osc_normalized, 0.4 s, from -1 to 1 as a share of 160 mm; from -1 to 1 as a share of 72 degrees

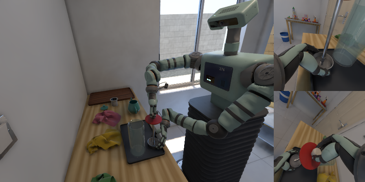R 495 48 220, 1 0 -100, 42 91 0, 22, tips 12 21 104, 18 55 106, 3 56 105. L 493 46 25, 81 9 -58, 10 -99 0, 63, tips 13 -3 105, 17 -78 105, 3 -79 105. Base. Camera 690 562 592, -20 -90 -39, -97 24 -6

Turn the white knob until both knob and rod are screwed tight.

[0.003, 0.008, -0.002, 0.000, 0.007, -0.708, 0.81, 0.000, 0.000, 0.000, 0.000, 0.000, 0.000, 0.000, 0.000, 0.000, 0.000, 0.000, 0.000, 0.000, 0.000, 0.000, -0.21, 0.000, 0.000, 0.000, 0.000, 0.000, 0.000, 0.000, 0.000, 0.000, 0.000, 0.000, 0.000]
